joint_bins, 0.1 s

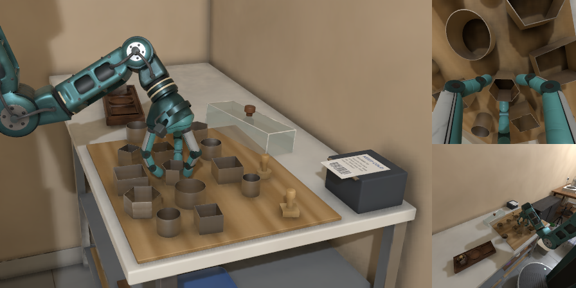R joints 53 9 111 -31 -88 -136, 270 -345 41, 3 -6 -100, 24 97 -5, 51, tips 0 -34 152, 29 17 153, -29 17 153. Torso joints 667. Camera -629 -808 541, 85 35 -40, 39 -92 2

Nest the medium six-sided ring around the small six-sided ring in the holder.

128 128 128 128 128 128 55 128 131 127 124 126 126 133 126 126 128
